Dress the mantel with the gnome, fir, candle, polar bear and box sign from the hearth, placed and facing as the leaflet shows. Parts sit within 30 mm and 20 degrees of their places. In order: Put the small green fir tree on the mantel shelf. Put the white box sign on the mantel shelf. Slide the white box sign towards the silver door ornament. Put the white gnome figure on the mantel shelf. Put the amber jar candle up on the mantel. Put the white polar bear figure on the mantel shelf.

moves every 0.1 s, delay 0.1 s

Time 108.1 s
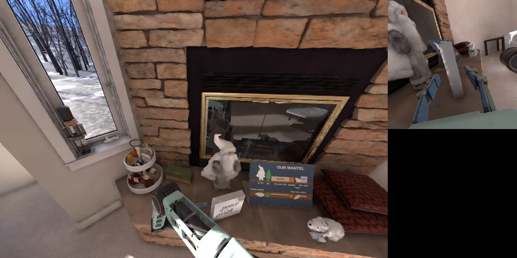C531 R520704355596503526526500404075e479618324 E500531

R511524503
R514522504
R517514505
R519506505499500501500
R520501505e510496511
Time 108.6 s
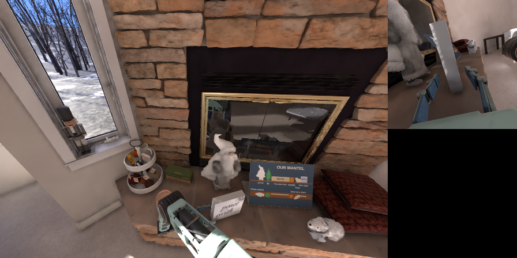C531 R528715357597503525525500403075e483630322 E500531

R518500505
R518500504500500500500
R516500504
R510500502
hold
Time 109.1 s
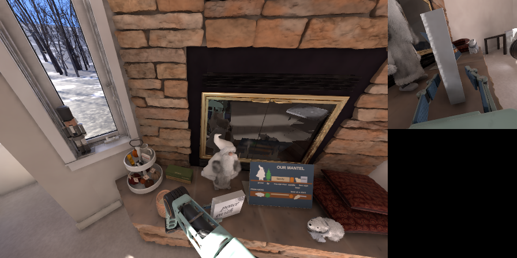C531 R537715360597503525525500403075e487628327 E500531

hold
R500500500500500500460
R500500500500500500460
R500500500500500500460
R500500500500500500460
R500500500500500500460
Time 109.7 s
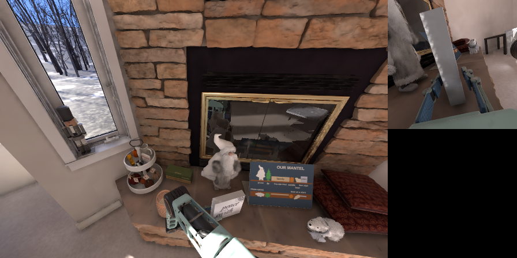C531 R537715360597504525525500403048e487628327 E500531

R500500500500500500460
R500500500500500500490
R500500500500500500490
R500500500500500500490
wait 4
R500488500499501500500
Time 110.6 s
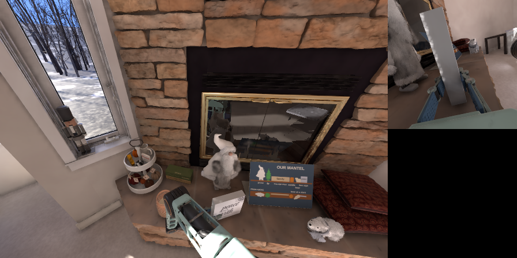C531 R537715360597503526526501403037e487628327 E500531

R500475500
R500463501
R500455500
R500449500e498453508
R500444500e501450507
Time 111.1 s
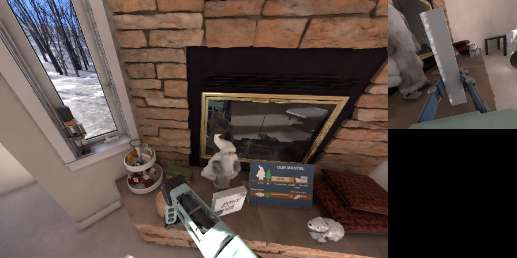C531 R537701360596505526526500403037e485612331 E500531

R500443500
R499443500500502498500
R497444500
R496444500501503498500e506455495
R495444501501503498500e509455493
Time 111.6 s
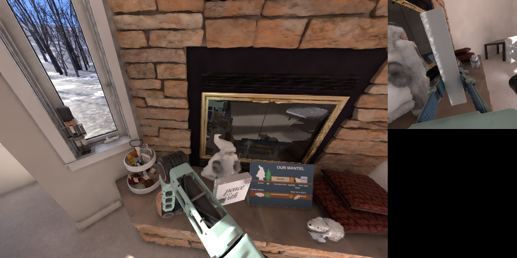C531 R537671360597506525525499403037e486582331 E500531

R495445503e509456490
R495444505500502498500
R496444506
R496444507501502499500
R496445508501502499500
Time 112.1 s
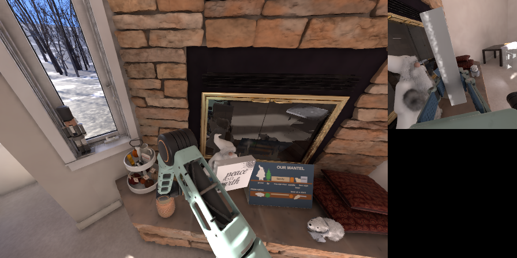C531 R534640362597505522522499402037e492556325 E500531

R497446511e509468480
R498446513e505470477
R499445514
R499445515
R501447516
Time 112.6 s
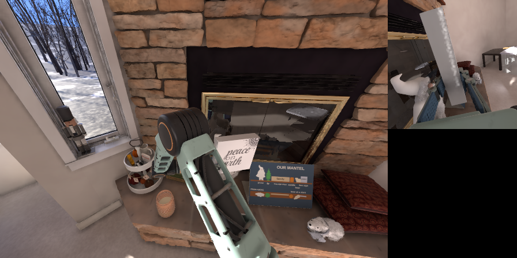C531 R533614367598505520520500402037e498537314 E500531

R501447517500499498500
R502447518
R503447520501498499500
R504448521501497499500
R504448521
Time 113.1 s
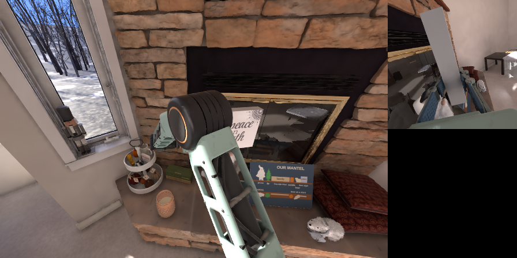C531 R534582377598505521521499402037e506526305 E500531

R505448522500497498500
R506448523501497498500
R507448523501496498500
R507450523501496499500
R508450523501496499500
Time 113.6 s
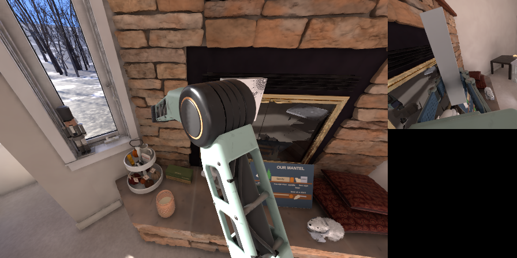C531 R537553389596505526526499403037e512520300 E500531

R509449524501495498500
R510449523501494498500
R510449522501494498500
R511448521501495498500
R511449520501494499500
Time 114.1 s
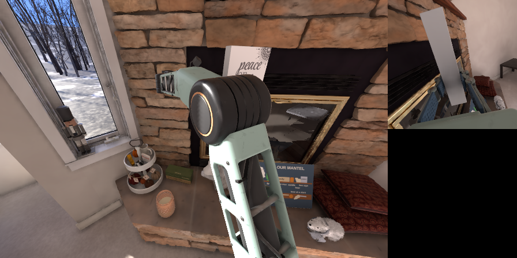C531 R541529400594505533533499406037e516519299 E500531

R512448518501494499500
R512447515501494498500
R511450512501494498500
R510455508502494498500
R508464505502495498500
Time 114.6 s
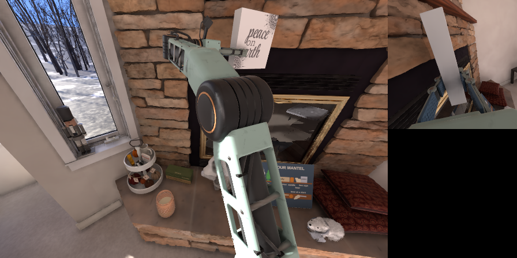C531 R549499410590506543543499410037e518520302 E500531

R506474502501497498500
R502486500
R500495500
hold
hold
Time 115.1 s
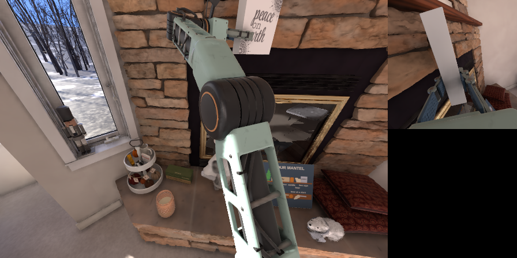C531 R552487411588505547547500412037e519520303 E500531

R500499500501500499500
R500497500
R500494499e502495500
R500491499e502490500
R500487499e501486499
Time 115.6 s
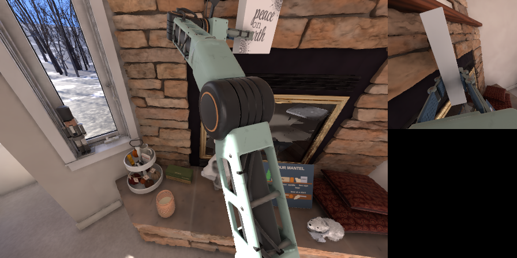C531 R552487411588504547547500412037e519520303 E500531

R500484500e500483499
R500481500e500480499
R500478500e500480500
R499475500e499481502
R500473500e499481503
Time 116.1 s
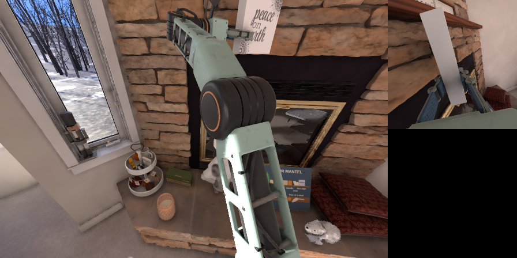C531 R552487411588504547547500412037e520520303 E500531

R500476500e499480501
R500479500e500479499
R499479500e500478499
R500479499e500478499
R500479500e500480499
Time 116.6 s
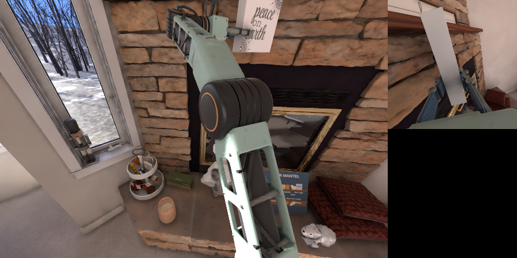C531 R552485411588504547547500412037e519521304 E500531

R500479500e500479499
R500479500e500479500
R500479500e501479499
R500478499e500480500
R500478499e500480500
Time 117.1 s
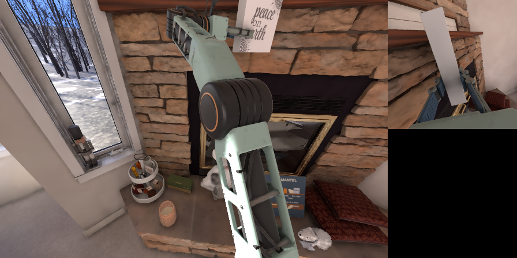C531 R552485411588504547547500412037e519521304 E500531

R499479500e500480499
R500481500e500479499
R500480500e500479499
R500479499e500480499
R500479500e500480500
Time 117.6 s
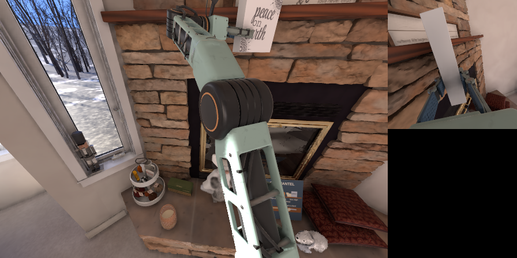C531 R552485411588504547547500412037e519520304 E500531

R500479500e500479499
R500480500e500479499
R499480500e500479499
R500478499e500479500
R500479499e500479499
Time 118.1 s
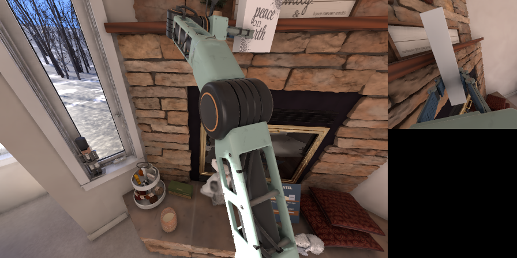C531 R552485411588504547547500412037e519521304 E500531

R500480500e500479499
R500479500e500479500
R500479500e500480499
R500479500e500479499
R499477500e500479500
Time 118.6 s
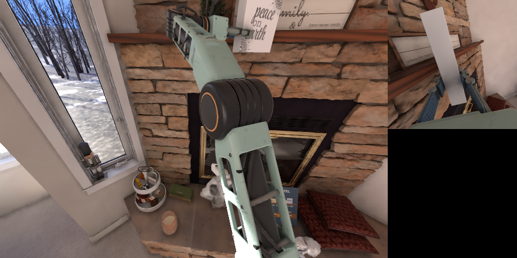C531 R552485411588504547547500412037e519521304 E500531

R500478499e500479499
R500480499e500479499
R500479500e500479499
R500478500e500479500
R500479500e501478499
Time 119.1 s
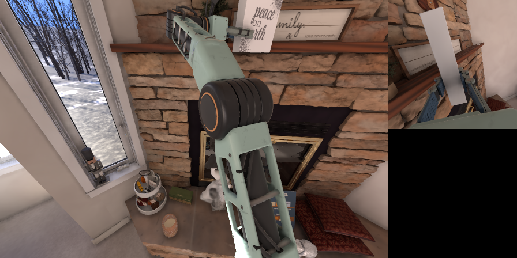C531 R552485411588504547547500412037e519521304 E500531

R500479499e501478499
R500478499e500479499
R500479500e500479499
R499483500e501478497
R500487500e501479496
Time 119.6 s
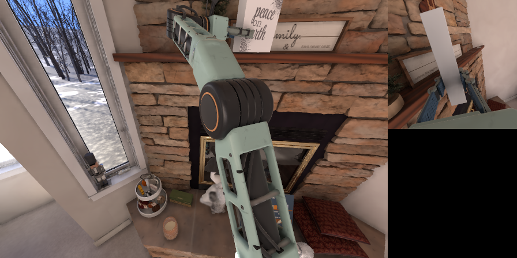C531 R552486411588504547547500412037e519521304 E500531

R500489499e501485497
R500492499e500492499
hold
hold
hold
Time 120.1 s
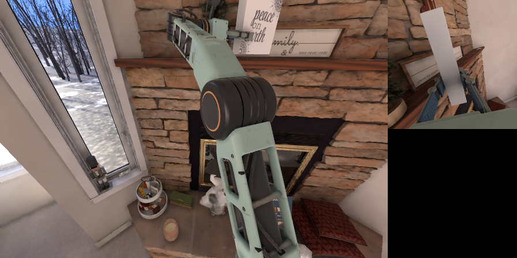C531 R552487411588504547547500412037e520520303 E500531

hold
B500498500
B500496500
B500494499
B500492499
B500489499
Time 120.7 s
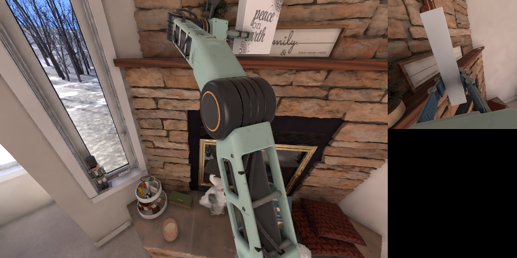C531 R552487411588504547547500412037e520520303 E500531

B500487499
B500485498
B500483498
B500481498
B499479498
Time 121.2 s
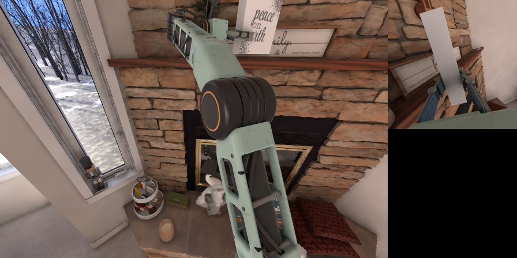C531 R552487411588504547547500412037e521520303 E500531

B499478498
B500476498
B500474497
B500472497
B499471497
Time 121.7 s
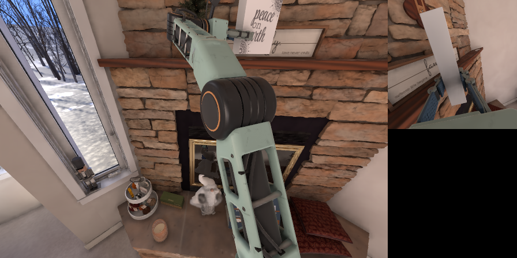C531 R552487411588504547547500412037e520520303 E500531

B499469497
B499468497
B500467497
B500466496
B500464496
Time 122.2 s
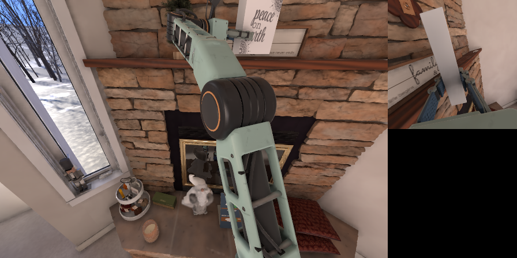C531 R552487411588504547547500412037e521520303 E500531

B499463496
B499462497
B499462496
B500461496
B500460496
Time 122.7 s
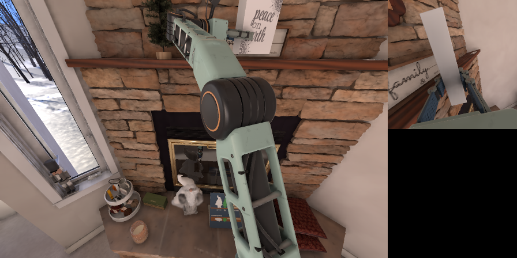C531 R552487411588504547547500412037e519520303 E500531

B499460496
B499460496
B499460496
B500460496
B499459496
